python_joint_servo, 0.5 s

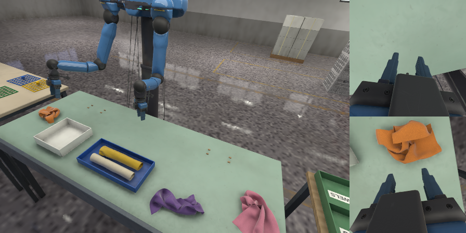R joints 23 17 88 3 -92 -13, 554 -407 150, 23 -4 -97, -17 -99 1, 60. L joints 10 3 107 0 -110 -40, 441 280 142, 0 0 -100, -50 -87 0, 40. Torso joints 790. Base. Camera 1206 836 824, -75 -31 -58, -43 90 8
right.servo_j([0.404, 0.304, 1.537, 0.049, -1.612, -0.231])
right.gripper.move(0.060)
left.servo_j([0.178, 0.051, 1.863, 0.001, -1.917, -0.698])
left.gripper.move(0.040)
torso.move(0.790)
base.move(0.000, 0.000, 0.000)

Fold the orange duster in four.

right.servo_j([0.309, 0.264, 1.508, -0.087, -1.414, -0.453])
right.gripper.move(0.048)
left.servo_j([0.178, 0.051, 1.862, 0.001, -1.916, -0.699])
